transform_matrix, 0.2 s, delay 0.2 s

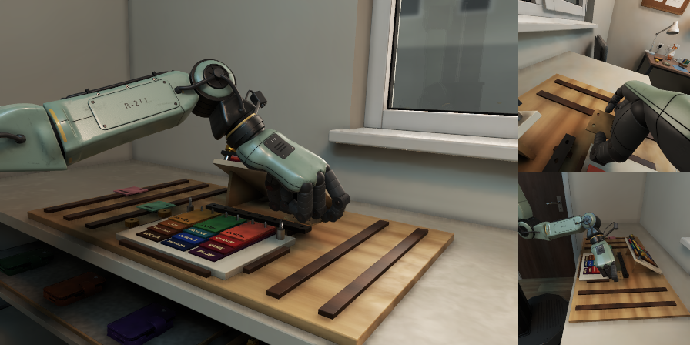R 494 -403 70, 36 -13 -93, -32 -95 1, 29, tips 22 23 130, 22 89 131, 8 54 78, -14 50 69. Camera -167 -533 277, 93 31 -20, 32 -95 3
matrix: 0.877 -0.322 0.356 0.494 -0.295 -0.947 -0.129 -0.403 0.379 0.008 -0.925 0.070; gripper: 0.029; thumb: 0.022 0.023 0.130; index: 0.022 0.089 0.131; middle: 0.008 0.054 0.078; ring: -0.014 0.050 0.069

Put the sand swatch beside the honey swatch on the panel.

matrix: 0.879 -0.314 0.357 0.511 -0.288 -0.949 -0.126 -0.312 0.379 0.008 -0.925 0.069; gripper: 0.014; thumb: 0.022 0.026 0.129; index: 0.023 0.086 0.130; middle: 0.008 0.053 0.078; ring: -0.014 0.050 0.070
